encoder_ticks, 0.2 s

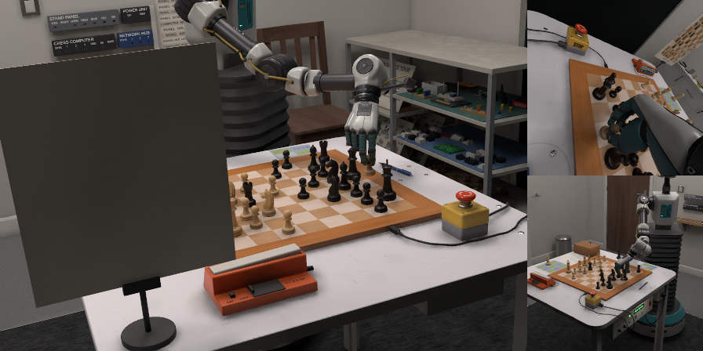R joints 52 2 45 -35 -84 77, 635 -350 77, 0 0 -100, 21 -98 0, 8, tips 16 35 124, 24 58 125, 6 59 125, -10 40 62, -21 40 56. Torso joints 306. Base. Camera 1220 -1781 591, -50 80 -33, 86 51 -7
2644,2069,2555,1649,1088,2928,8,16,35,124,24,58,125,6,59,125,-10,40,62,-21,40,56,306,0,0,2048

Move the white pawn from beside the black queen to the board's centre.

2645,2069,2553,1649,1088,2928,0,16,42,122,22,54,124,6,55,123,-10,40,59,-21,41,54,306,0,0,2048
